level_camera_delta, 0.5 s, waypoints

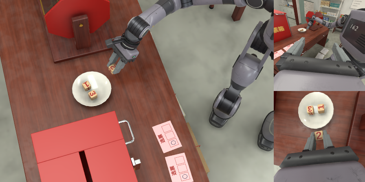R -26 1382 763, -40 87 -30, -60 0 80, 27. L 620 1160 436, -73 14 66, 68 5 74, 94. Camera 2222, 4 90 43, 100 -4 0

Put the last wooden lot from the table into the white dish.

R448510453499507501490 L500500500500500500500
